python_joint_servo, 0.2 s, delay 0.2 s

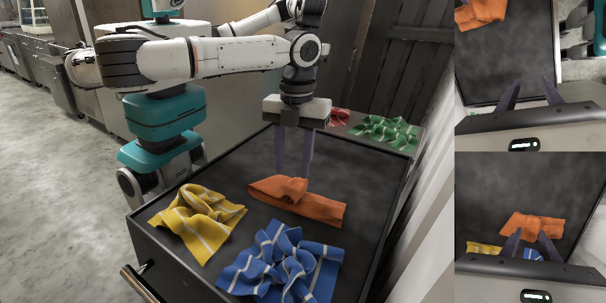R joints 103 16 -96 71 -82 88 -41, 560 -71 1042, 10 0 -100, 99 11 9, 48. L joints 122 45 -106 103 -64 88 -34, 436 186 1107, 0 -9 -100, -100 0 0, 57. Torso joints 401. Base. Camera 732 -537 1382, -52 67 -53, 79 62 0
right.servo_j([1.791, 0.275, -1.683, 1.246, -1.432, 1.536, -0.716])
right.gripper.move(0.048)
left.servo_j([2.131, 0.777, -1.849, 1.794, -1.110, 1.537, -0.601])
left.gripper.move(0.057)
torso.move(0.401)
base.move(0.000, 0.000, 0.000)

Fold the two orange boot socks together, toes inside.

right.servo_j([1.831, 0.409, -1.698, 1.596, -1.459, 1.484, -0.511])
left.servo_j([2.130, 0.776, -1.850, 1.796, -1.112, 1.536, -0.601])
